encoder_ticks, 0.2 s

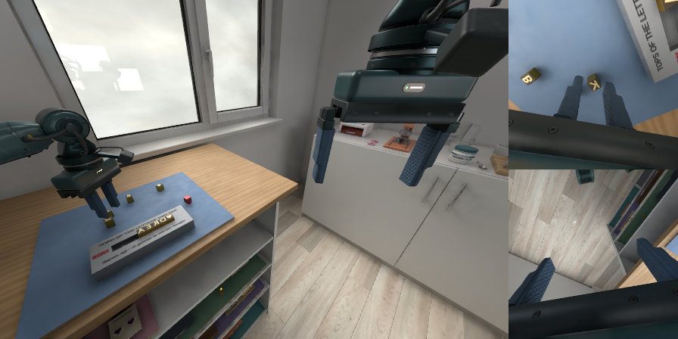R joints 147 36 -105 106 -42 98 -114, 327 -132 243, 0 0 -100, 0 100 0, 110. L joints 118 71 -107 100 -80 98 -59, 429 392 68, 0 0 -100, -100 -4 0, 28. Torso joints 293. Base. Camera 120 5 358, 88 5 -48, 6 -100 0
3721,2463,849,3251,1575,3163,756,110,3392,2855,833,3184,1143,3163,1374,28,293,0,0,2048

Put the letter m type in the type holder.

3721,2463,849,3251,1575,3163,756,110,3368,2851,839,3105,1121,3158,1137,28,293,0,0,2048
